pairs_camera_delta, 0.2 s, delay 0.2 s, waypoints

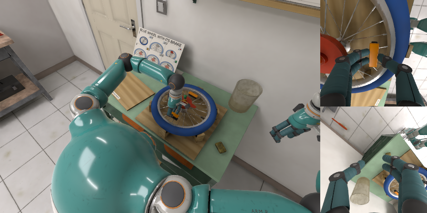R 457 109 572, 0 63 78, -99 11 -9, 40, tips 0 -29 146, 12 28 147, -12 28 147. L 75 39 866, 1 63 78, -62 61 -49, 16, tips 0 17 145, 12 -16 146, -12 -16 147. Base. Camera 820, 0 -63 -78

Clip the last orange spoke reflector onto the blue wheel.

R: position x=+0 y=-1 z=+0 rotation rx=+0.1 ry=-0.2 rz=+0.2 grip=+1 thumb thumb_x=+0 thumb_y=+0 thumb_z=+0 index index_x=+0 index_y=+1 index_z=+0 middle middle_x=+0 middle_y=+1 middle_z=+0 | L: position x=+0 y=+2 z=+0 rotation rx=+0.0 ry=+0.8 rz=+0.6 grip=-14 thumb thumb_x=+0 thumb_y=-13 thumb_z=-6 index index_x=+0 index_y=+10 index_z=-4 middle middle_x=+0 middle_y=+10 middle_z=-3 | base forward=+0 left=+0 turn_left=+0.0
